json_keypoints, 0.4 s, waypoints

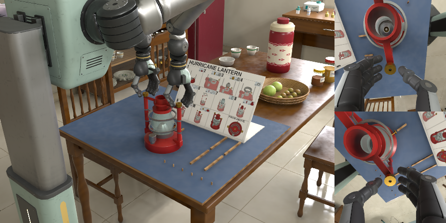R 471 -100 237, 0 0 -100, 88 -48 0, 34, tips 0 -27 145, 23 25 146, 0 25 146, -23 25 146. L 468 81 237, 1 0 -100, -98 22 -1, 35, tips 0 27 145, 23 -25 147, 0 -25 146, -23 -25 147. Base. Camera -575 -951 863, 68 59 -44, 65 -76 -3
{"right": {"points": [471.3, -99.8, 356.6, 447.4, -87.3, 236.5, 495.1, -113.3, 236.6], "thumb": [0.0, -26.9, 144.7], "index": [23.0, 24.5, 146.3], "middle": [0.0, 25.1, 146.5], "ring": [-23.0, 24.8, 146.4]}, "left": {"points": [466.8, 81.1, 356.9, 441.0, 86.9, 236.7, 494.2, 75.1, 237.1], "thumb": [0.0, 27.0, 144.8], "index": [23.0, -25.2, 146.7], "middle": [0.0, -25.3, 146.5], "ring": [-23.0, -25.0, 146.7]}, "base": [0.0, 0.0, 0.000]}

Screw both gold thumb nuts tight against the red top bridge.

{"right": {"points": [471.1, -99.7, 356.9, 452.9, -90.2, 236.9, 489.3, -110.0, 236.9], "thumb": [0.0, -19.9, 144.7], "index": [23.0, 13.5, 146.8], "middle": [0.0, 18.1, 146.5], "ring": [-23.0, 14.3, 146.9]}, "left": {"points": [467.7, 81.1, 356.4, 441.7, 86.8, 236.3, 495.1, 74.9, 236.6], "thumb": [0.0, 27.4, 144.8], "index": [23.0, -25.3, 146.7], "middle": [0.0, -25.9, 146.5], "ring": [-23.0, -24.4, 146.7]}, "base": [-0.2, 0.0, 0.000]}
